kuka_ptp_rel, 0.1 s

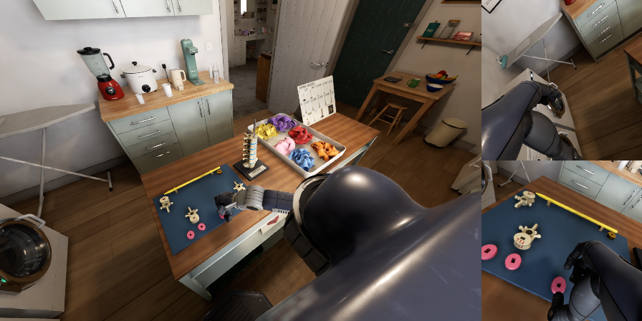R joints -85 -51 57 114 26 -45 52, 399 -204 892, 1 29 -96, 100 -8 -1, 24, tips 16 20 106, 17 74 107, 6 44 74, -10 40 66, -21 39 60. L joints 66 91 -49 93 77 -97 22, 495 347 1274, 0 0 -100, -100 0 0, 96, tips 15 12 123, 21 -106 124, 4 -106 125, -13 -107 122, -28 -104 102. Torso joints 671. Base. Head -40 45. Camera 94 -53 1537, 54 -46 -70, -64 -76 0

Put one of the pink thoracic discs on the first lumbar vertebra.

R: PTP_REL {A1 -0.03, A2 0.01, A3 0.04, A4 -0.05, A5 0.06, A6 0.01, A7 -0.05}
R: GRIP(24.4)
L: PTP_REL {A1 -0.05, A2 0.01, A3 -0.03, A4 -0.03, A5 -0.02, A6 0.01, A7 0.01}
